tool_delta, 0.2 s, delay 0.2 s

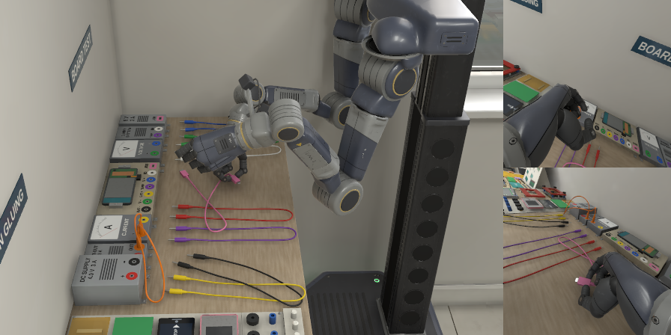R -40 977 1419, 20 90 -38, -80 -7 -60, 4, tips 18 33 106, 18 60 108, 6 43 67, -10 40 60, -21 40 54. L -126 758 1219, -52 59 62, 77 0 64, 7, tips 17 -31 107, 18 -62 108, 7 -44 74, -10 -40 66, -22 -39 60. Base. Camera 999, 0 55 84, 100 -1 0

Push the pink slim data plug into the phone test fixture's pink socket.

R502504485501495497496t500504499i501494497m500501499r500501499l500500500 L500500500t500500500i500501500m500500499r500500500l500500499 B500500500
